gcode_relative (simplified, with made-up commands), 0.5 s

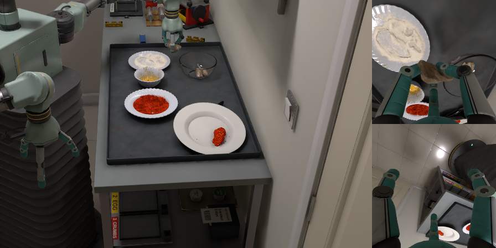R 416 -319 230, 0 0 -100, -50 86 0, 142, tips 0 -82 147, 71 41 147, -71 41 147. L 272 669 103, 2 3 -100, 52 85 4, 14, tips 0 12 145, 8 -5 144, -20 -13 145. Base. Camera 1189 -1067 1108, -35 73 -59, 89 46 3

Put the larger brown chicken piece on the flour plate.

T1 G91 G1 X-0.1 Y-0.3 Z-0.1
T2 G91 G1 X-68.0 Y-4.5 Z-58.1 A-0.8 B0.9 C5.5 S0.4
T2 M100 (thumb) 0.0 -2.2 0.0
T2 M100 (index) -1.1 0.8 -0.4
T2 M100 (middle) 1.4 0.6 0.0
